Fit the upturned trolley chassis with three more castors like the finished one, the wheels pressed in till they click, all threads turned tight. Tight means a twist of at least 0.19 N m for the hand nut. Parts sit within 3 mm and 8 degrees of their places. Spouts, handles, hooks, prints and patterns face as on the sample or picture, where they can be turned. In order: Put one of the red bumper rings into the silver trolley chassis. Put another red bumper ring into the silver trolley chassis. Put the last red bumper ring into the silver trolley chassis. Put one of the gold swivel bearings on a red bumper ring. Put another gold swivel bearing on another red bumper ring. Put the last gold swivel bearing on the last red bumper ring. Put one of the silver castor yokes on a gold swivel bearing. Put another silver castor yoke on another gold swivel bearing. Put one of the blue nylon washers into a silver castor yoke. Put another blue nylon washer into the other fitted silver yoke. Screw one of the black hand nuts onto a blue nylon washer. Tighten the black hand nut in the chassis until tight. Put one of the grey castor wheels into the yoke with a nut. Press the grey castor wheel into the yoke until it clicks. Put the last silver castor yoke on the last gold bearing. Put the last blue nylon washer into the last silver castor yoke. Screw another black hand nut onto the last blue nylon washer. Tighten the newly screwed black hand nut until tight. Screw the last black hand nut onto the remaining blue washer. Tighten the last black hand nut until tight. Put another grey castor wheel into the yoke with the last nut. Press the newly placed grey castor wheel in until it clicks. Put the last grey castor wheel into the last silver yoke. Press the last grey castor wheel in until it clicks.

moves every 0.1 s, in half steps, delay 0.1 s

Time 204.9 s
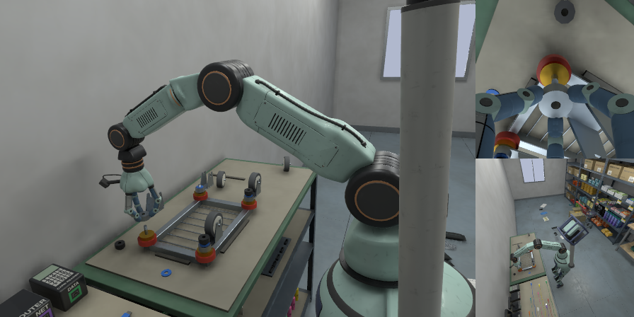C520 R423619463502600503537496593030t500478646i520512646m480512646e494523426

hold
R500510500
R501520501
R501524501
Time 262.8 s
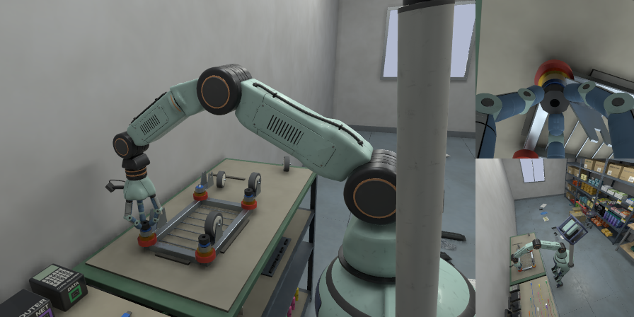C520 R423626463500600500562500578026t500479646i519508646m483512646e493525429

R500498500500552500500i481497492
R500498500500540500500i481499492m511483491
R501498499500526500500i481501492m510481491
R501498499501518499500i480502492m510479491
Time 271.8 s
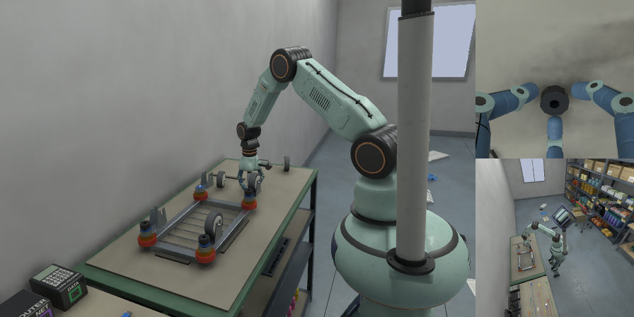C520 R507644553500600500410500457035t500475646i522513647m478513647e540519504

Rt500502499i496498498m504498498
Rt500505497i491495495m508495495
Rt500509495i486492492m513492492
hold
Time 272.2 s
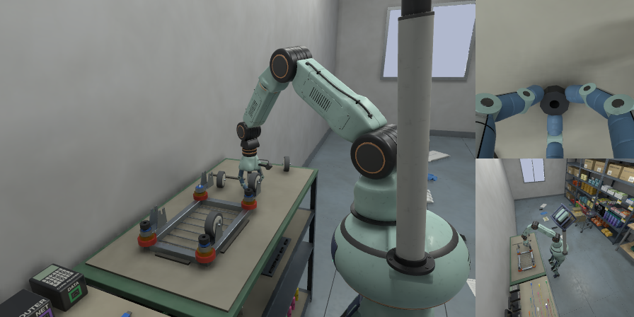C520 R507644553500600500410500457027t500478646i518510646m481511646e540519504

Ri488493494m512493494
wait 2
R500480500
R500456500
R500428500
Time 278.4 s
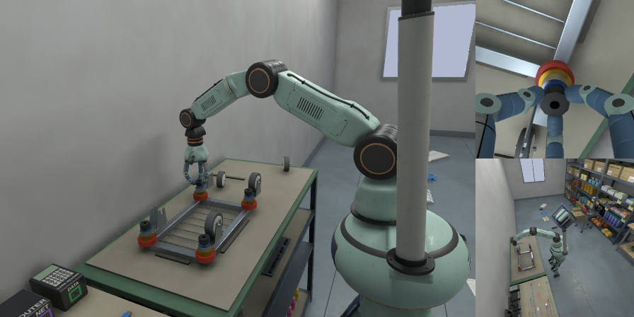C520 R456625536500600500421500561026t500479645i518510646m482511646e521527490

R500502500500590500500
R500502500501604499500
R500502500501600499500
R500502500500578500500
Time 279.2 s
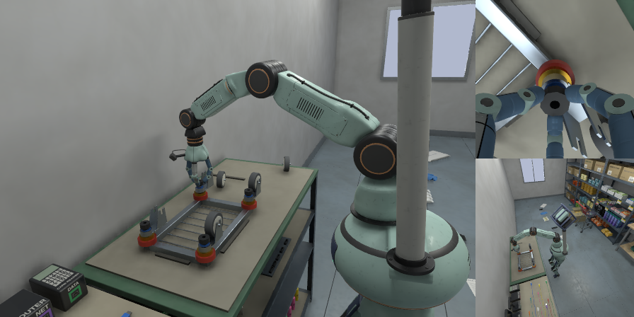C520 R456625536500600500514500599026t500479645i518510646m482510646e521527490

R501502499500538500500
R501502499500564500500
R500502500501590499500
R500502500501604499500
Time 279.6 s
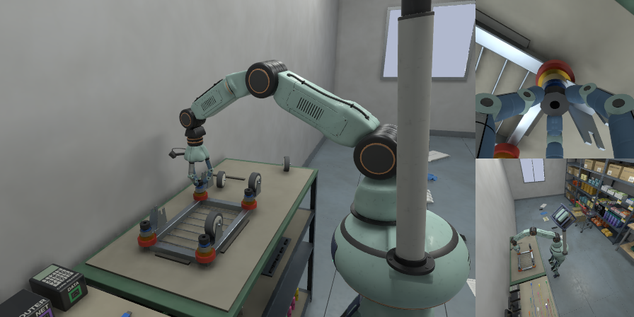C520 R456625536500600500548500588026t500479645i518510646m482510646e521527490

R501502499501606501500
R501502499501606501500
R501502499500606500500
R500502500500606500500
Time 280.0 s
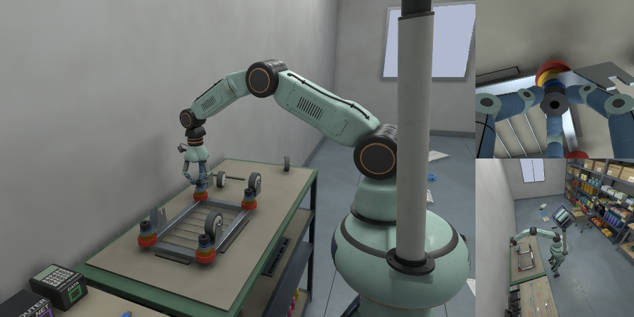C520 R456625536500600501596500529026t500479645i518510646m482510646e521527490

R500502500500600500500
R501502499500564500500
hold
Ri488493494m512492494
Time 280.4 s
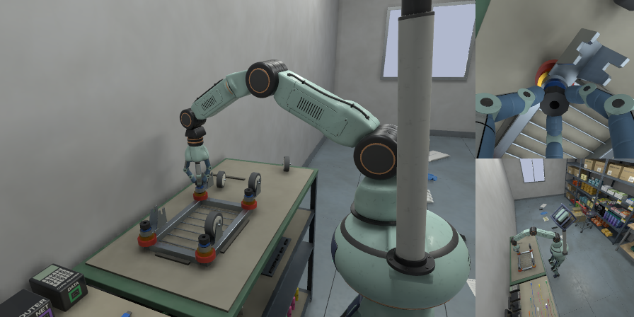C520 R457625536500600500593501464026t500479646i518510646m482510646e521527490

R500502500
Rt500509496i491495496m509494496
Rt500503499i497498499m503498499
R500500500t500499500i501501500m499500500
R500496500499488499500t500497500i503502500m497501500
R499492501499472499500
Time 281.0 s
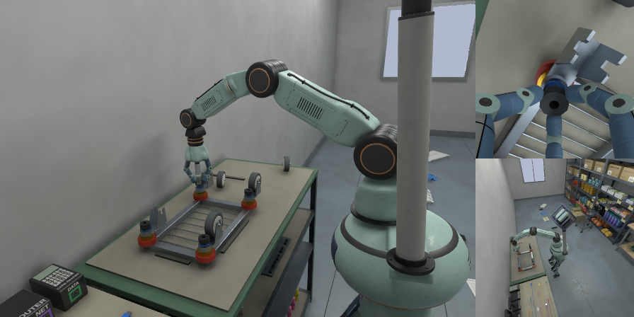C520 R457625536500600500593500463029t500477646i519511646m480511646e521527490

R499492501500436500500i501501500
R500494500500400500500i502501500m499501500
R500498500500386500500
R499500501500382500500t500499500m499501500
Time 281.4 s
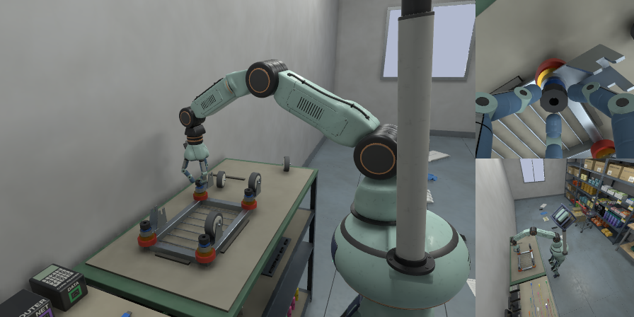C520 R457624536501600500598499518033t500476646i521512646m478511646e521527490

R500500500500382500500m499501500
R500500500499382501500t500498501
R500500500499382501500
R500500500500382500500m500501501
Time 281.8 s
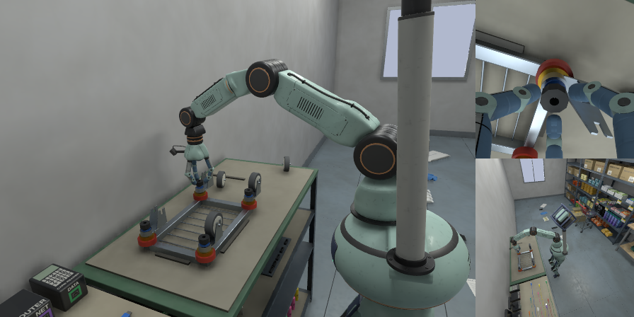C520 R456624536500600500549500587036t500474646i522513646m477512646e521527490

R500500500500382500500i501501500
R500500500499382499500m500501500
R500500500499382499500
R500500500500380500500
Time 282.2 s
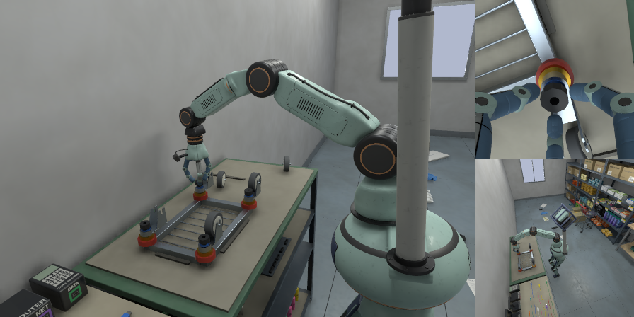C520 R456624536500600500464500593037t500473647i523513646m477513647e521527490

R500500500500382500500
R500500500500382500500
R500500500499382499500
R500500500499382499500
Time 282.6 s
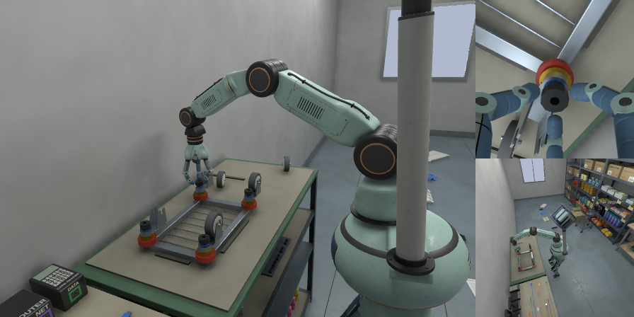C520 R456624536500600501405500531037t500473647i523513646m477513646e521527490

R500500500500382500500
R500500500500382500500
R500500500500382500500
R500500500499382499500
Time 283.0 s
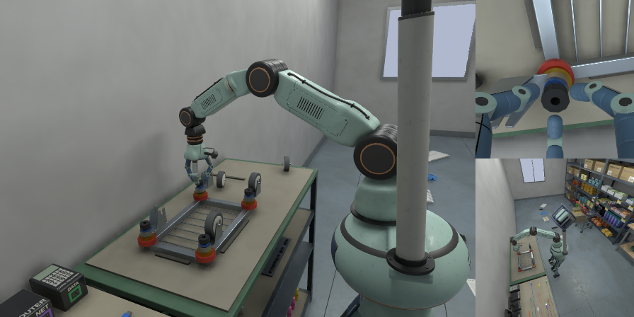C520 R456624536500600501416501446037t500473647i523513646m477513646e521527490

R500500500499384499500
R500500500500382500500
R500502500499382501500
R500502500500380500500
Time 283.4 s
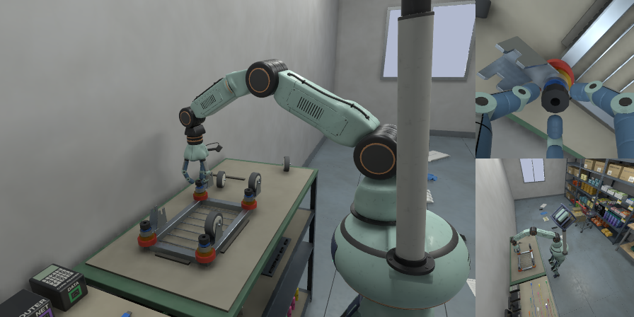C520 R456624536500600501488501401037t500473647i523513646m477513646e521527490

R500504500500382500500
R500506500500390500500
R500506500500432500500
R500502500500474500500
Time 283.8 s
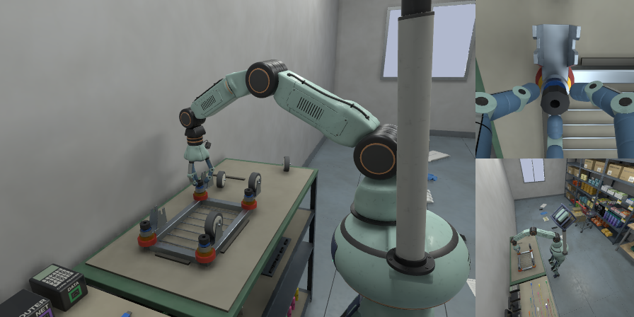C520 R456625536500600501564500423037t500473647i523513646m477513646e521527490

hold
hold
R500500500500504500500t500505500i497498500m504498500
R500500500500508500500
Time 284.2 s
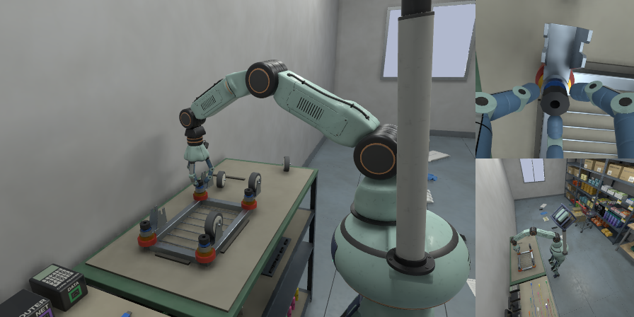C520 R456625536500600501567500426037t500474647i523513646m477513646e521527490

Rt500505500i497498500m504498500
R500500500500504500500t500505500i497498500m504497500
R500500500500504500500t500501500i497498500m499500500
R500500500500512500500i499499501m499500500
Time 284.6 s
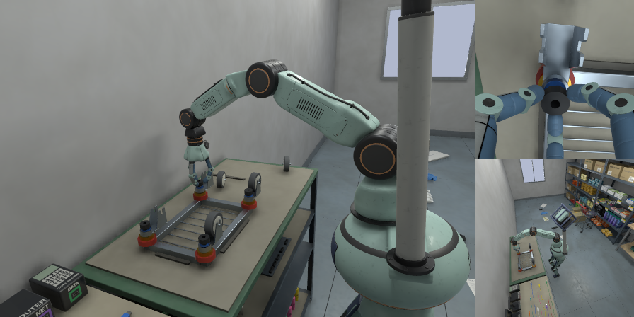C520 R456625536500600501564500423029t500479647i520511646m481512647e521527490

R500502500500550500500t500505498i495497498m506496497
R500502500500588500500t500510496i490495495m511493495
R500500500500606500500t500509497i491496496m510494496
R500500500500612500500t500509496i490496495m510493495
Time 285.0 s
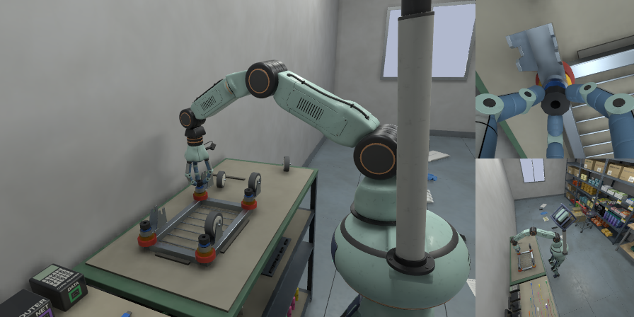C520 R456625536500600500524500403027t500480647i519510646m481511646e521527490

R500500500500612500500t500510496i488495495m511492495
R500500500500610500500t500511495i486494493m513491494
R500500500500610500500t500512495i485493493m514490493
R500500500500610500500
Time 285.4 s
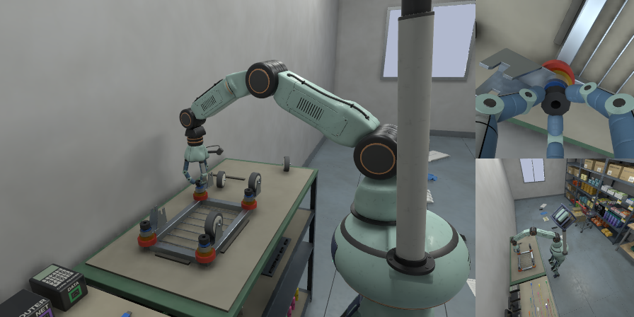C520 R457625536500600500445500417026t500480646i519510646m482511646e521527490

R500500500500612500500
R499500499500612500500
R499500499500610500500
R499500501500612500500
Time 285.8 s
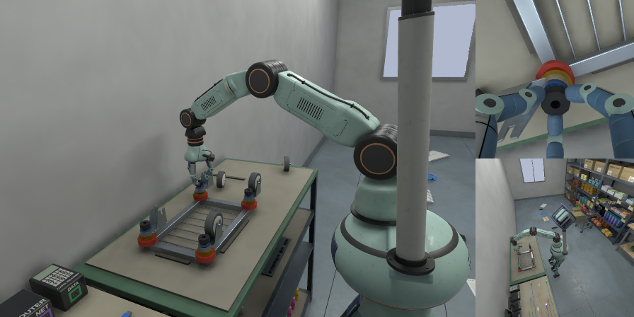C520 R457625536500600500401500484026t500480647i519510646m482511646e521527490

R499500501500612500500
R499500501501610499500
R499500501501610499500
R499500501501610501500
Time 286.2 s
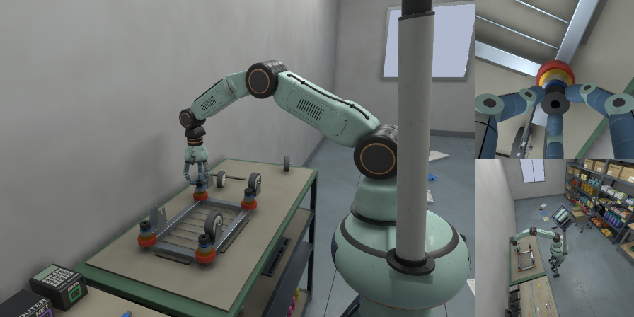C520 R457625536501600500422500562026t500480647i519510646m482511646e521528490

R499500501501612501500
R500500503500612500500
R500500503500610500500
R500500503501612501500
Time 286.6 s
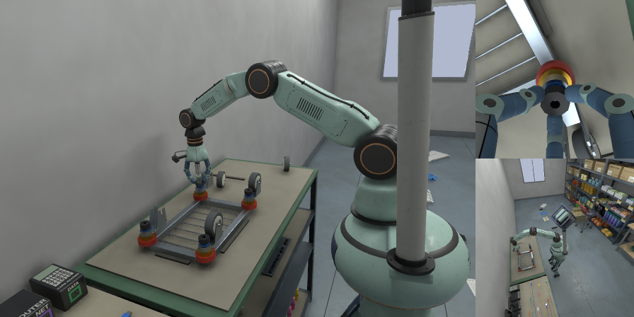C520 R456625536500600500493500600026t500480647i519510646m482510646e521528490

R500500503503610500500
R501500501501610499500
R501500501500610500500
R501500501500612500500
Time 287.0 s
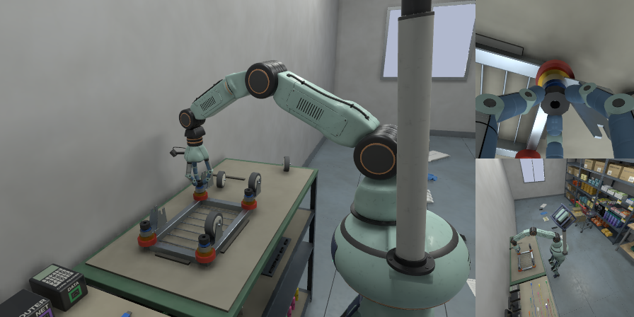C520 R456626536500600500569500573026t500480647i518510646m482510646e520528490

R501500501500612500500
R501500501501612499500
R501500501501612499500
R501500501503602500500
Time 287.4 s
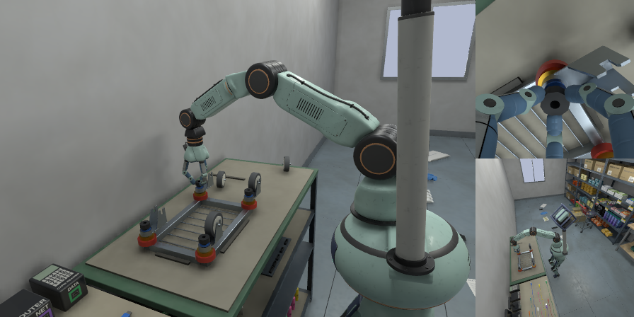C520 R456626536500600500600500498026t500480647i518510646m481510646e521528490

R501500501501566501500
R500500500500524500500
hold
hold
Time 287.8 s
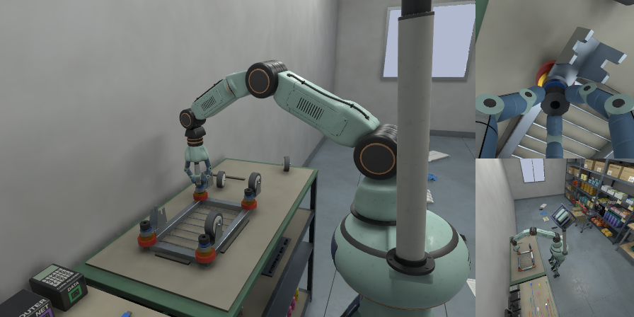C520 R456626536500600500591500460026t500480647i518510646m481510646e521527490

R501498501t500508497i491495496m509494496
R501496501500498500500t500503499i497498499m503498499
R500494500500488500500t500499500i501501500m499501500
R500492500500472500500t500497500i503502500m498501500
R500492500500436500500t500496500i504502500m497502500
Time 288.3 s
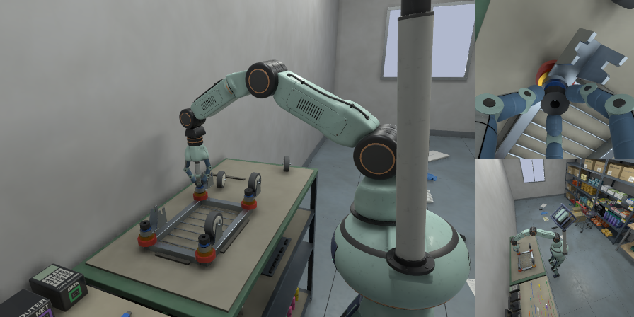C520 R456625536500600500594500466029t500478647i519511647m479511647e521527490

R501494499500402500500
R500498500500386500500t500497500i501501500m499501500
R500500500500382500500i501500500
R500500500499382499500
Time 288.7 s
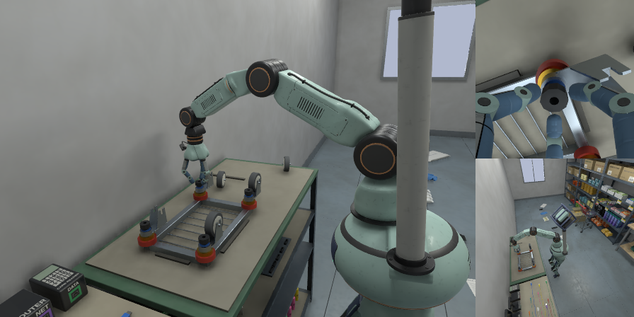C520 R456624536500600501593500537036t500474647i522513646m477513647e521527490

R500500500499382499500
R500500500500382500500
R500500500499380501500i500501500
R500500500499382501500
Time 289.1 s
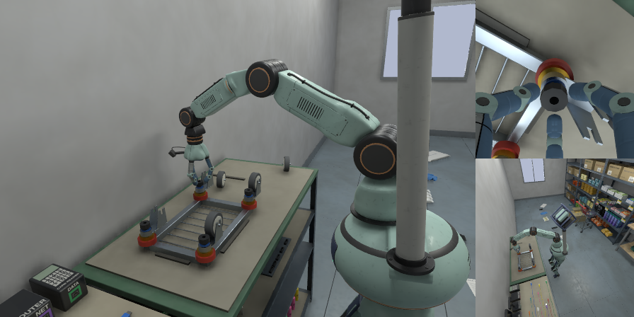C520 R456624536500600501530499595037t500474647i523513647m477513647e521527490

R500500500500382500500
R500500500500382500500
R500500500499382499500
R500500500499382499500
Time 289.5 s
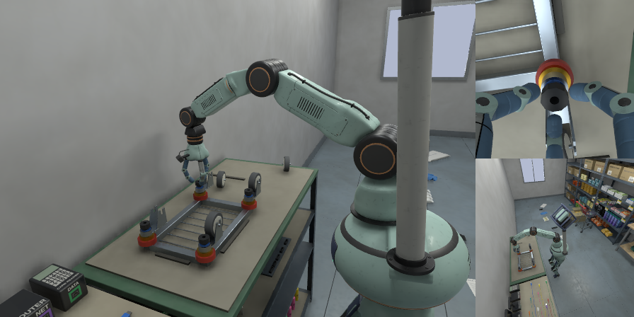C520 R457624536500600500445500584037t500474647i523513647m477513647e521526490

R500500500500382500500
R500500500500382500500
R500500500500380500500
R500500500500380500500
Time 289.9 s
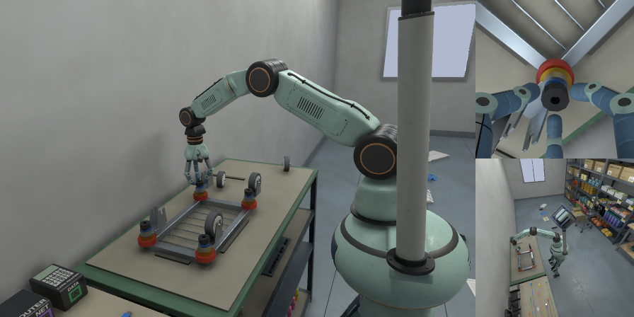C520 R457624536500600501401500510037t500474647i523514647m477513647e521527490

R500500500499382499500
R500500500499382499500
R500500500500380500500
R500500500500380500500
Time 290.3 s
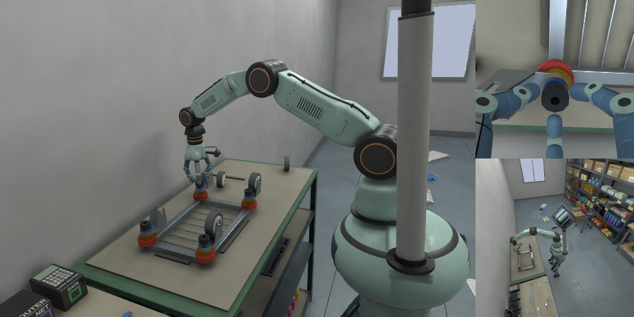C520 R456624536500600500429500430037t500474647i523514647m477513647e521527490

R500500500500380500500
R500502500500382500500
R500502500500384500500
R500506500499382499500
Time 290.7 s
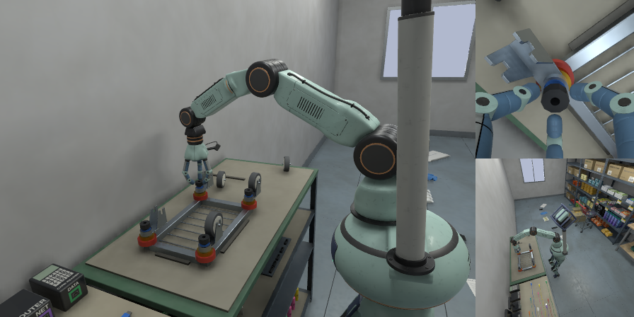C520 R457624536500600501510501401037t500474647i523514647m477513647e521527490

R500510500499390499500
R500506500500432500500
R500502500500474500500
hold
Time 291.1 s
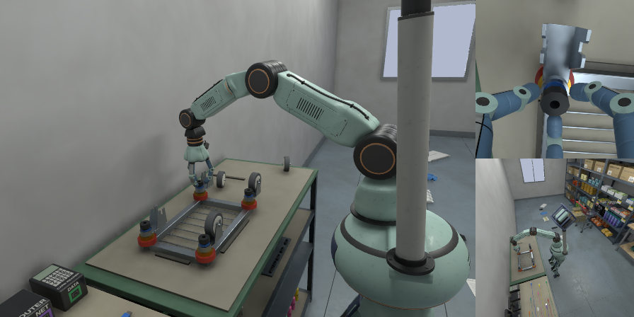C520 R456625536500600501567500426037t500474647i523514647m477513647e521528490

hold
R500500500500504500500t500506500i496497500m505497500
R500500500500506500500
R500500500500506500500t500506500i496497500m505497500
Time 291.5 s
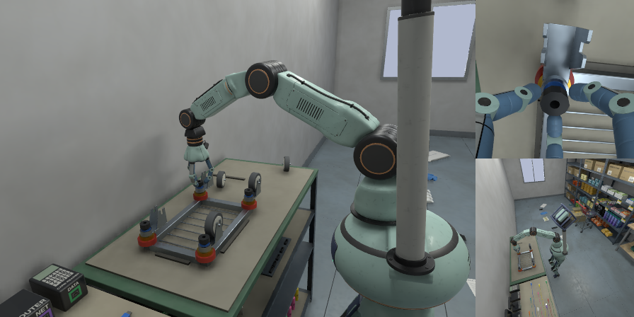C520 R456625536501600500567500425032t500477647i521512647m479512647e520528490

Rt500501499i496497500m501500499
R500500500500504500500t500504498i497499499m504498498
R500500500500512500500t500508496i492496496m510494495
R500500500500550500500t500511496i489494494m513492494
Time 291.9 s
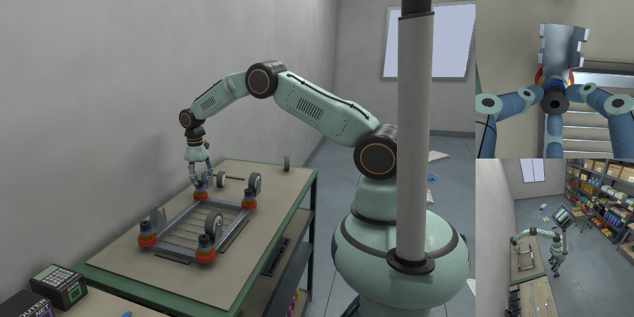C520 R456625536501600500564500423028t500479647i519511647m481511647e520528490

R500500500501588501500
R500500500501606501500m511492495
R500500500500610500500t500510496i488494494m512491494
R500500500500612500500t500512495i486493493m514490493
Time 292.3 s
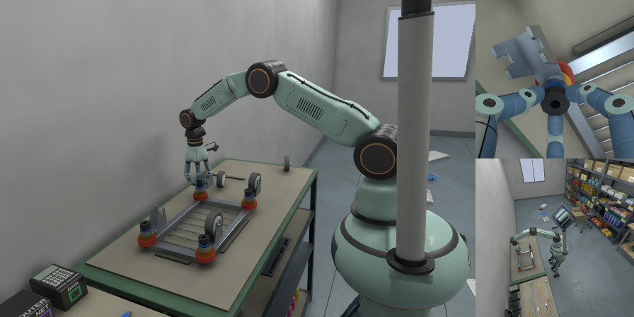C520 R456626536500600501504501400026t500480647i519510646m482511647e521527490

R500500500500612500500t500513494i485493492m515489492
R500500500500612500500
R500500500500610500500
R500500500500612500500
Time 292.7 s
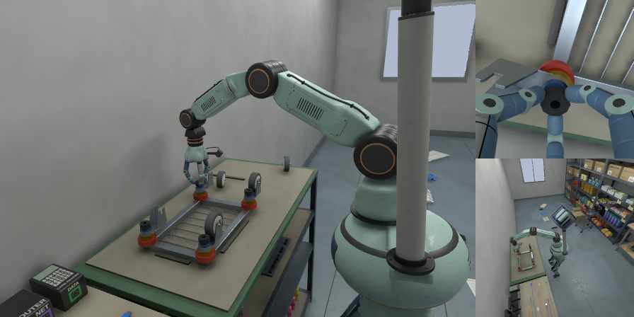C520 R457626536500600500429500429026t500480646i519510646m482511646e521528490

R500500500500612500500
R500500500500610500500
R499500501500612500500
R499500501500612500500
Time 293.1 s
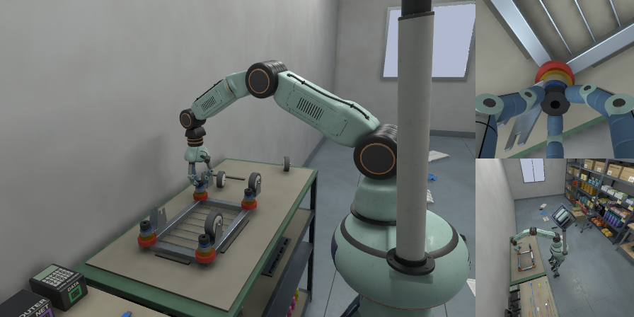C520 R457626536500600500400500505026t500480646i519510646m482511646e521527490

R499500501501610499500
R499500501501610499500
R500500500501610501500
R501500501501610501500
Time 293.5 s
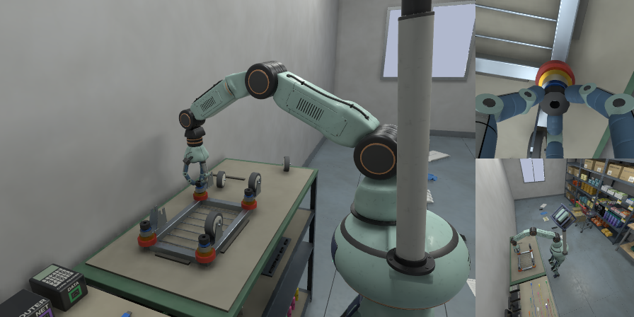C520 R456626536501600500436500577026t500480646i518510646m482510646e520528490

R500500503500610500500
R499500501500610500500
R501500501501612501500
R501500501501612501500
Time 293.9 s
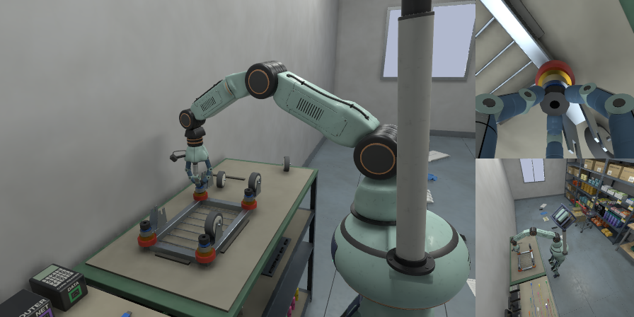C520 R456626536500600500513500599026t500480646i518510646m482510646e520528490

R501500501500612500500
R501500501500612500500
R501500501501612499500
R500500500501612499500
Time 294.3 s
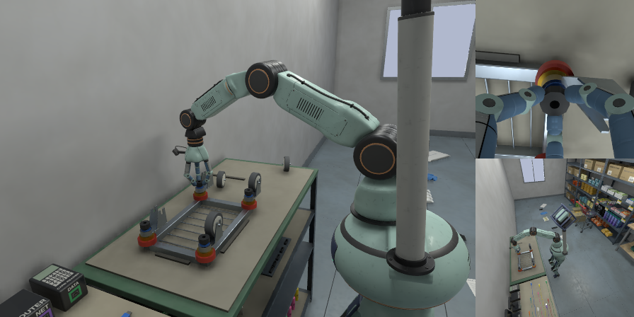C520 R456626536500600500582500557026t500479647i518510646m482510646e521528490

R500500500500610500500
R501500501500610500500i485494493m514489492
R501498501501604499500
R500500500501564499500
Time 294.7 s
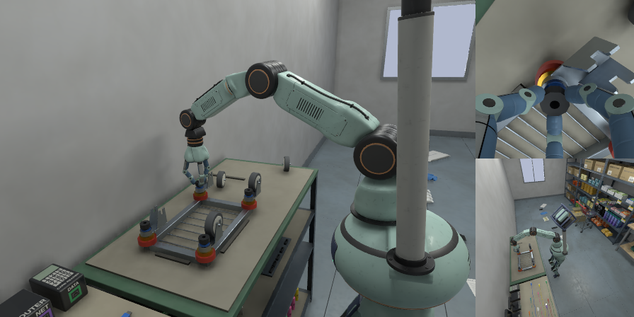C520 R456626536500600500598500479026t500480646i518510646m481510646e521528490

R500500500500524500500
Rt500511496i488494495m513491494
Rt500509497i491495496m511492495
Rt500507497i493496497m508494496
R500498500t500502499i497499499m503498499
R500496500500498500500t500499500i501501500m499500500
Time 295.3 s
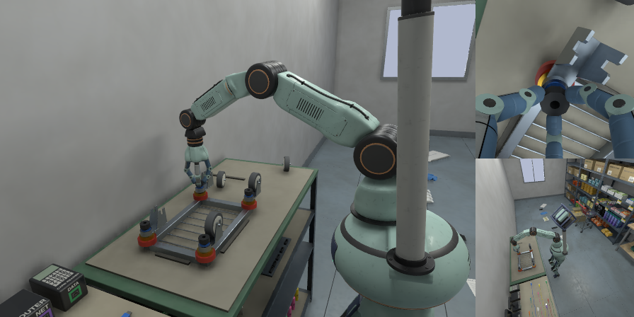C520 R456626536500600500592500460026t500479647i518511646m481510647e521528490

R500492500500488500500t500497500i502502500m498501500
R500490500500472500500t500496499i503502499m497502499
R500492500500436500500
R500496500500402500500t500498500i501500500
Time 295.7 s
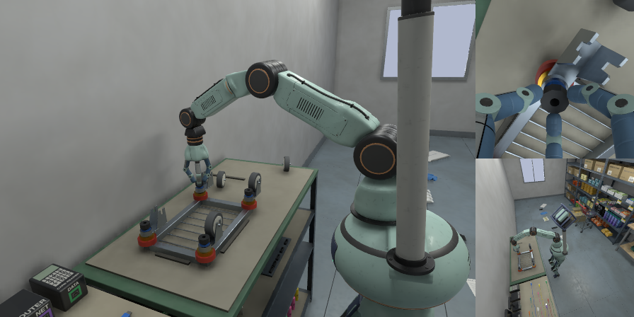C520 R456625536500600500595500470032t500476647i520513646m479511647e521527490

R500498500500384500500i501500501m499501500
R500500500500382500500i501500501
R500500500500382500500t500499500
R500500500499382501500i501500500
